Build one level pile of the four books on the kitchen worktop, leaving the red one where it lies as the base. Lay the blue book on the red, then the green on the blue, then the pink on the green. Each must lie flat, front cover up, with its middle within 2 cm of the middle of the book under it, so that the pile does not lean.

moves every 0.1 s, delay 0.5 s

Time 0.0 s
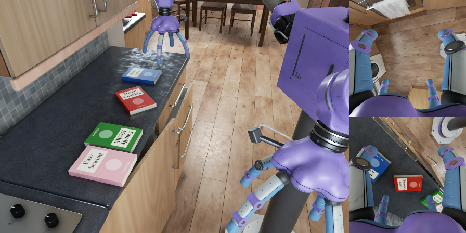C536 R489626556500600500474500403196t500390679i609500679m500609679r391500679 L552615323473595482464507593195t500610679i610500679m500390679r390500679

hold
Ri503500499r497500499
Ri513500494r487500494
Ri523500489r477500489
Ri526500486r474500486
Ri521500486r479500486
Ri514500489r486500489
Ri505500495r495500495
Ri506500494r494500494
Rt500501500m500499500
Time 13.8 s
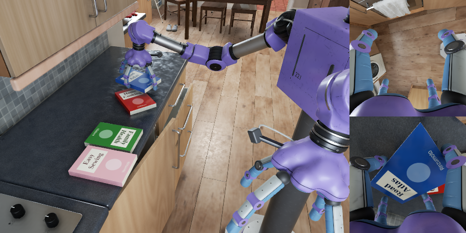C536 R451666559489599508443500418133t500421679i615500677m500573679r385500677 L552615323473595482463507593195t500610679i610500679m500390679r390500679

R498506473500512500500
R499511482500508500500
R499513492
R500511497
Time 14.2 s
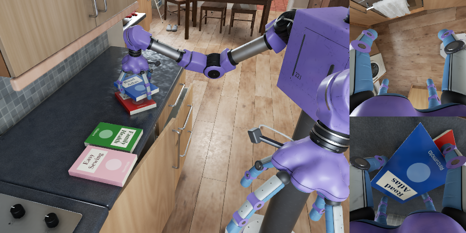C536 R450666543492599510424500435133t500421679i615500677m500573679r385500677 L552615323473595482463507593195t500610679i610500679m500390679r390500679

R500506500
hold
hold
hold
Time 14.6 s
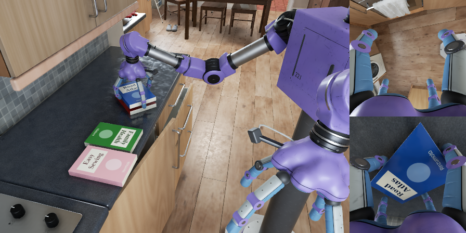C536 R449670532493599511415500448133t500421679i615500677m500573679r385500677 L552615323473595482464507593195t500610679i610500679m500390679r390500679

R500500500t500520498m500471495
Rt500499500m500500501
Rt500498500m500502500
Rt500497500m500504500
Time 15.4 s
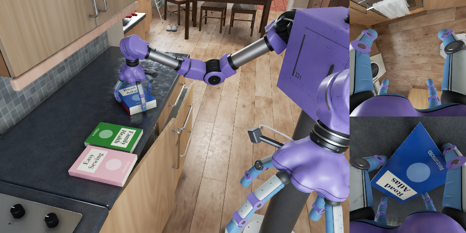C536 R449673532493599511415500448136t500419679i615500677m500574679r385500677 L552614323473595482464507593195t500610679i610500679m500390679r390500679

Rt500505500i514500490r487500490
Rt500503500i508500493r491500493
Ri504500496
Ri501500499
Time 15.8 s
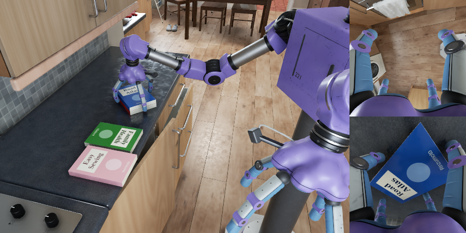C536 R449672532493599511415500448159t500409679i627500671m500587679r372500671 L552615323473595482464507593195t500610679i610500679m500390679r390500679

Ri503500497r499500499
Ri503500497
Ri505500496
Ri503500497
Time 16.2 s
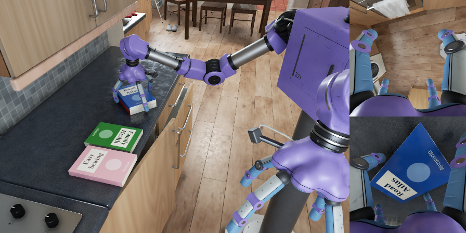C536 R449673532493599511415500448156t500412679i644500660m500588679r356500659 L552615323473595482464507593195t500610679i610500679m500390679r390500679

hold
Ri505500496
Ri505500496
R500497500t500502500m500497500r501500501
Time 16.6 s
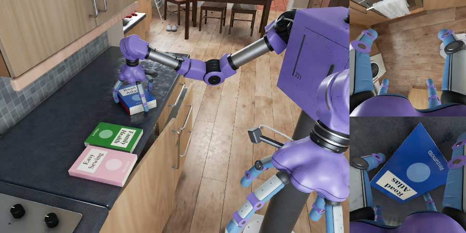C536 R449673532493599511415500448156t500412679i641500662m500588679r354500658 L552615323473595482464507593195t500610679i610500679m500390679r390500679

R500492500t500506500i500500499m500491501r504500504
R500486498t500502500i501500499m500497500r501500500
R499480495500499500500t500499500i502500498m500502500r499500499
R498480487501496501500
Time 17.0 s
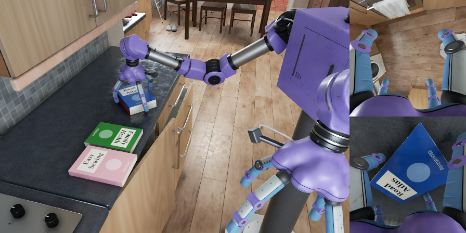C536 R449673532493599511415500448156t500412679i642500661m500588679r354500657 L552615323473595482464507593195t500610679i610500679m500390679r390500679

R497488477502493502500
R496496466503490503500
R494498458503487504500
R494499452503485505500
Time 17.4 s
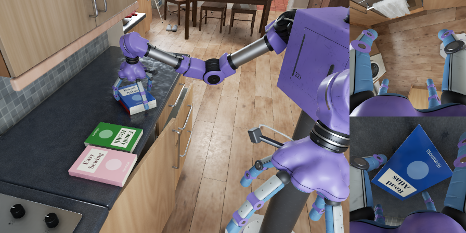C536 R449668532493599511415500447148t500416679i645500659m500583679r357500660 L552614323473595482464507593195t500610679i610500679m500390679r390500679

R494500449503485505500
R494500449504485505500
R493500449504484505500
R494500449504484505500
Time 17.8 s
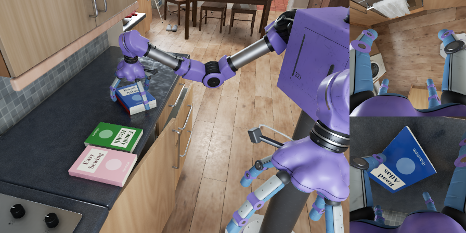C536 R447664521488598513422499438153t500414679i646500657m500586679r354500657 L552614323473595482463507593195t500610679i610500679m500390679r390500679

R494500449503485505500
R494500450503485505500
R494500451503485505500
R494500455503486505500
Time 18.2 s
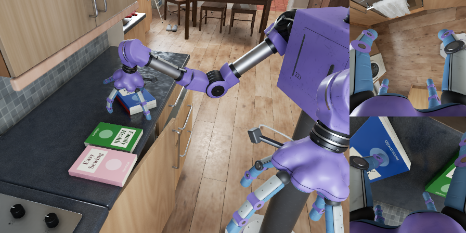C536 R444663499478596514438497421153t500414679i646500657m500586679r354500657 L552615323473595482463507593195t500610679i610500679m500390679r390500679

R495499462503488505500
R496499473502491504500
R498500483501495502500
R499500491500497501500
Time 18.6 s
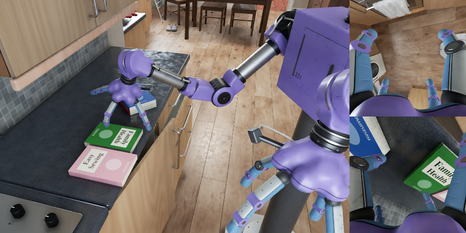C536 R441663478468594513458498409153t500414679i646500657m500586679r354500657 L552615323473595482463507593195t500610679i610500679m500390679r390500679

R500500496
hold
hold
hold
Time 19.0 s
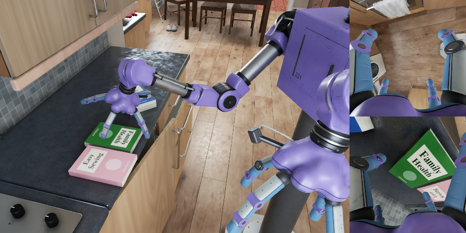C536 R439663463461592511473500404153t500414679i646500657m500586679r354500657 L552615323473595482464507593195t500610679i610500679m500390679r390500679

R499502500499500498500
R499505500499500495500
R498507501498500492500
R498509501497500490500
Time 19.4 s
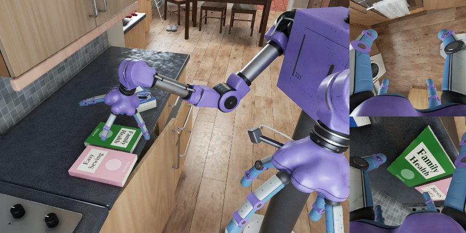C536 R439663461461591510475500403153t500414679i646500657m500586679r354500657 L552615323473595482464507593195t500610679i610500679m500390679r390500679

R498509501497500490500
R498510500497500490500
R498510500497500490500
R498511500498500490500
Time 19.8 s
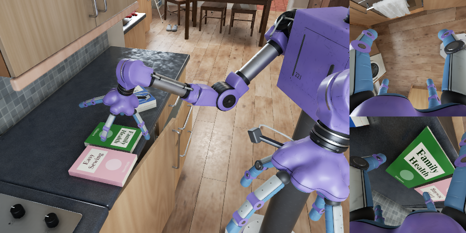C536 R439664461465593509475500403153t500414679i646500657m500586679r354500657 L552614323473595482464507593195t500610679i610500679m500390679r390500679

R499512500498500494500
R500513501499500497500
R501512504
R501509505
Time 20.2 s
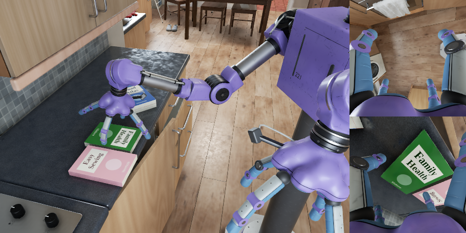C536 R438669461479598505475500403153t500414679i646500657m500586679r354500657 L552614323473595482464507593195t500610679i610500679m500390679r390500679

R502511505
R501512503
Rm501496500
Rm501496500
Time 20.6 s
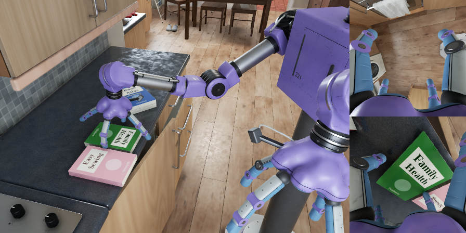C536 R438674462488599503475500403153t500414679i646500657m500586679r354500657 L552614323473595482464507593195t500610679i610500679m500390679r390500679

Rm501496500
Rm501496500
R500500500
Rm500497501
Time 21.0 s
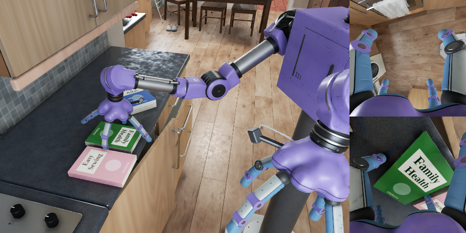C536 R439678463488599503475500403157t500414679i646500657m500590679r354500657 L552615323473595482464507593195t500610679i610500679m500390679r390500679

hold
Rt500509499
Rt500511500m499500500
Rt500510500
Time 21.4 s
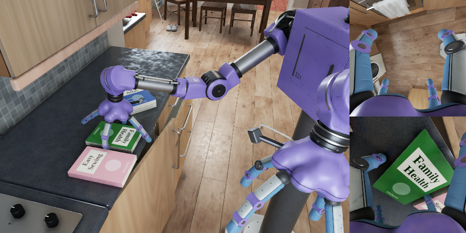C536 R439678463488599503475500403154t500414679i646500657m500587678r354500657 L552615323473595482464507593195t500610679i610500679m500390679r390500679

Rt500506500
hold
Rt500503500
Rt500504500
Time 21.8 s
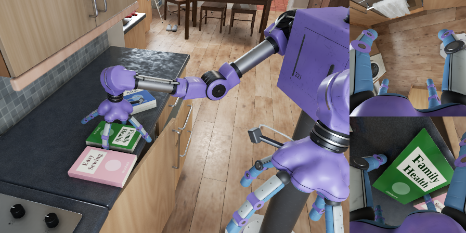C536 R439678463488599503475500403147t500419679i646500657m501586679r354500657 L552615323473595482464507593195t500610679i610500679m500390679r390500679

Rt500500499i499500501m500490500r501500501
Rt500514498i494500505m500469498r506500505
Rt500527495i493500506m500450493r507500506
Rt500534493i492500506m500447490r508500506
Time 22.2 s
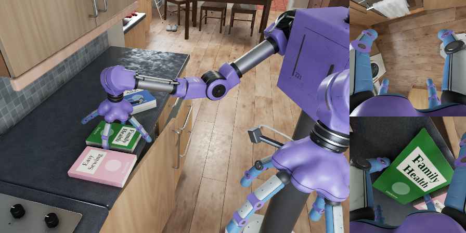C536 R439678463488599503475500403140t500427679i646500657m500586679r354500657 L552615323473595482464507593195t500610679i610500679m500390679r390500679

Rt500539491i492500506m500446488r508500506
Ri492500506r508500506
Ri492500505r508500505
Ri492500505r508500505
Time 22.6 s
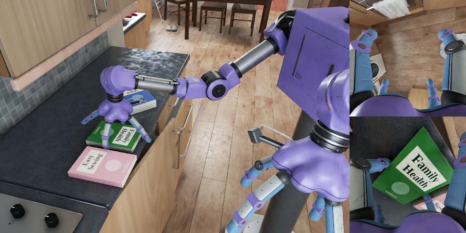C536 R439678463488599503475500403134t500427679i643500660m500581679r357500660 L552615323473595482464507593195t500610679i610500679m500390679r390500679

R500498500t500538491i492500505r508500505
R500494500i492500505r508500505
R500485500i492500505r509500505
R500474500i491500505
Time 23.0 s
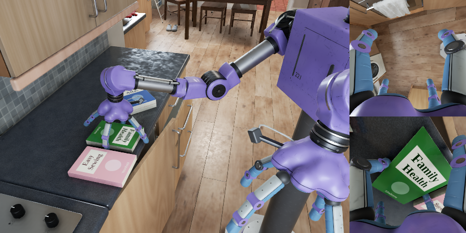C536 R439678463488599504475500403133t500428679i635500666m500580679r366500667 L552615323473595482464507593195t500610679i610500679m500390679r390500679

R500469500
R500467500i495500502r503500501
R500472500
R500480500i497500501r502500501
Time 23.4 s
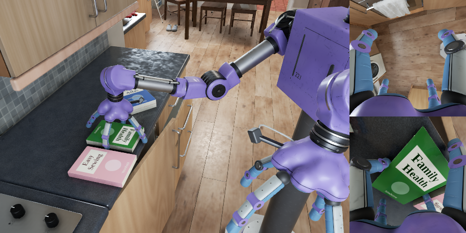C536 R439677463488599503475500403133t500428679i626500672m500580679r377500674 L552615323473595482464507593195t500610679i610500679m500390679r390500679

R500490501
hold
hold
hold
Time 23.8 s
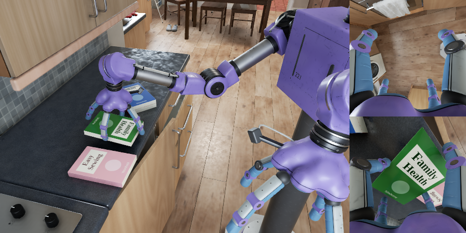C536 R439664463487599503475500403133t500428679i618500676m500580679r383500677 L552615323473595482464507593195t500610679i610500679m500390679r390500679

R501496504500500501500
R502494509499500503500
R504492517498501505500
R506491526498503506500
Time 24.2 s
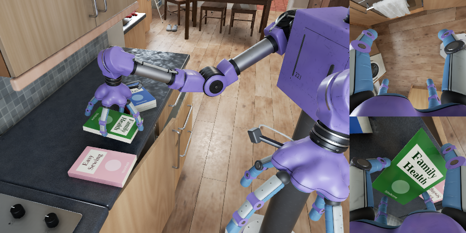C536 R439661463488599503475500403133t500428679i616500677m500580679r384500677 L552615323473595482464507593195t500610679i610500679m500390679r390500679

R507492535499507505500
R507496540499512502500
R507499544500515500500
R507499546500516499500
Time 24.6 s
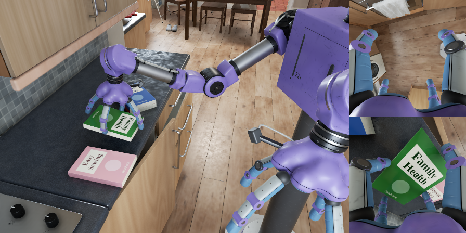C536 R439659466485599502475498403133t500428679i616500677m500580679r384500677 L552615323473595482464507593195t500610679i610500679m500390679r390500679

R508499547499516499500
R507499547499517500500
R508500547500517499500
R508499546500516499500
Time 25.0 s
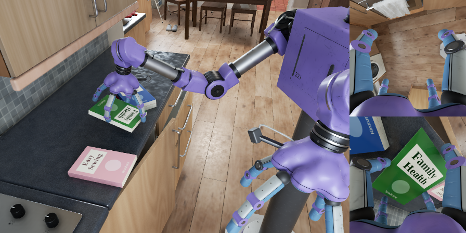C536 R442657481479598503463495407133t500428679i616500677m500580679r384500677 L552615323473595482464507593195t500610679i610500679m500390679r390500679

R507499546499516500500
R507499546499516500500
R507499544500515499500
R506501539500514499500
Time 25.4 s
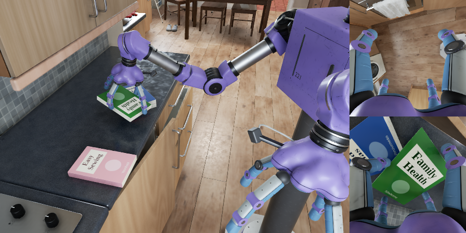C536 R445657501480598507441494420133t500428679i616500677m500580679r384500677 L552614323473595482464507593195t500610679i610500679m500390679r390500679

R505507530499511498500
R503513521499507496500
R501517511500503495500
R499516503500501496500
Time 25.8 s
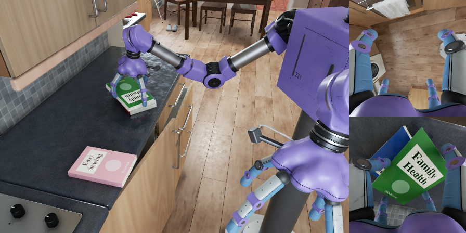C536 R449657521483598510423493436133t500428679i616500677m500580679r384500677 L552614323473595482464507593195t500610679i610500679m500390679r390500679

R499513500500500497500
R500510500500500498500
hold
hold
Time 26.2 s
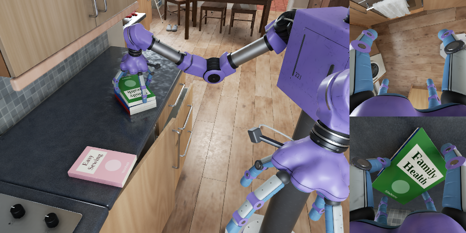C536 R451660532488599511415495447133t500428679i616500677m500580679r384500677 L552614323473595482464507593195t500610679i610500679m500390679r390500679

R501508500t500528495m499458494
Rt500510499m500485500
Rt500499500m500501500
Rt500497500m500503500
